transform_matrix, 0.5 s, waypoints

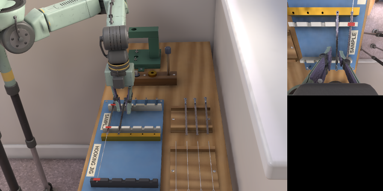R 574 -179 46, 0 0 -100, -99 11 0, 20. Camera 645 -1151 785, 0 81 -59, 100 -4 -6
matrix: -0.114 -0.993 0.000 0.574 -0.993 0.114 -0.002 -0.179 0.002 -0.001 -1.000 0.046; gripper: 0.020

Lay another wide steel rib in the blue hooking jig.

matrix: -0.113 -0.994 -0.001 0.762 -0.994 0.113 -0.002 -0.191 0.002 0.001 -1.000 0.048
